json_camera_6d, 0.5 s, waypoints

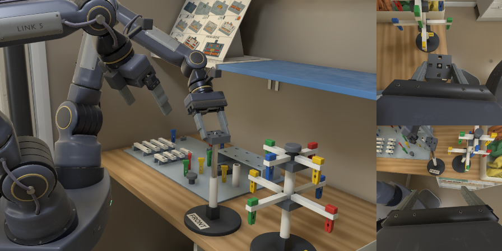R -89 -48 860, 37 70 62, 72 21 -66, 110. L 75 23 1114, 26 91 -31, -89 10 -44, 60. Base. Camera 597, 2 -96 -28
{"right": {"position": [-0.089, -0.048, 0.860], "rotation": [0.588, -0.688, 0.425, 0.720, 0.206, -0.663], "gripper": 0.110}, "left": {"position": [0.075, 0.023, 1.114], "rotation": [0.365, -0.393, -0.844, -0.894, 0.104, -0.435], "gripper": 0.060}, "base": [0.000, 0.000, 0.000]}

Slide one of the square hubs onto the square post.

{"right": {"position": [-0.089, -0.048, 0.860], "rotation": [0.588, -0.688, 0.426, 0.720, 0.205, -0.663], "gripper": 0.110}, "left": {"position": [0.074, 0.074, 1.128], "rotation": [0.365, -0.393, -0.844, -0.894, 0.104, -0.435], "gripper": 0.051}, "base": [0.000, 0.000, 0.000]}
